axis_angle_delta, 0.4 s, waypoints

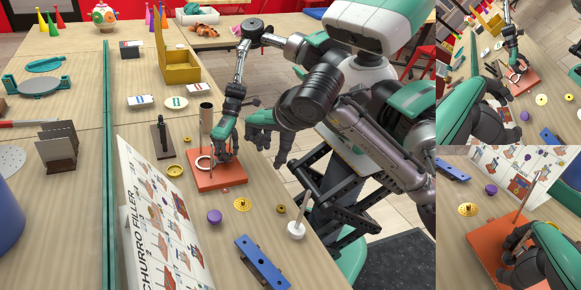R 443 -89 50, -18 27 -94, 87 50 -2, 33, tips 15 23 124, 24 71 126, 6 71 126, -10 40 65, -22 40 59. L 483 217 317, 0 0 -100, -3 100 0, 45, tips 15 -17 124, 23 -77 125, 6 -77 125, -10 -40 66, -21 -39 59. Base. Camera 736 607 690, -26 -74 -62, -95 30 4

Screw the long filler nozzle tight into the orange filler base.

right position: 0.1 -0.1 0.2; rotation: 0.03 -0.02 1.00 27.5; gripper: 2.3; thumb: 0.0 0.5 0.0; index: 0.0 -0.6 0.0; middle: 0.0 -0.6 0.0; ring: 0.0 0.0 0.1; little: 0.0 0.0 0.0
left position: 0.0 0.0 0.0; gripper: 4.5; thumb: 0.0 0.1 0.0; index: 0.0 0.0 0.0; middle: 0.0 -0.1 0.0; ring: 0.0 0.0 0.0; little: 0.0 0.0 0.0
base: 0.0 0.0 0.0
